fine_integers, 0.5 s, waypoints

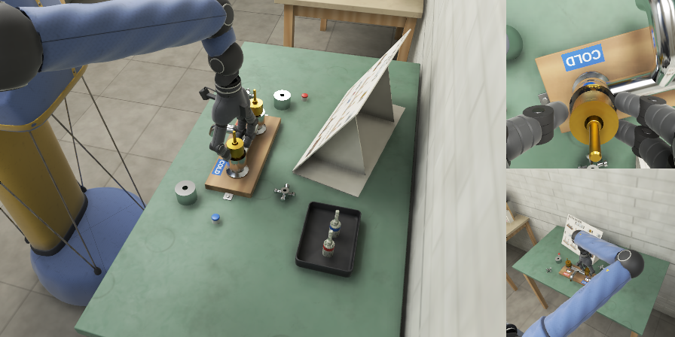R 740 -176 113, 1 0 -100, 41 91 0, 44, tips 0 -34 176, 15 33 178, -15 33 178. Base. Camera 977 -978 894, -16 67 -72, 98 20 -3
73953,-17603,11341,6581,30669,52,4439,0,-3394,17612,1517,3312,17788,-1517,3277,17781,0,0,0

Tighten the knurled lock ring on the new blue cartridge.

74177,-17573,11378,-7643,30368,20,4581,0,-3494,17612,1517,3375,17787,-1517,3288,17775,2,8,5
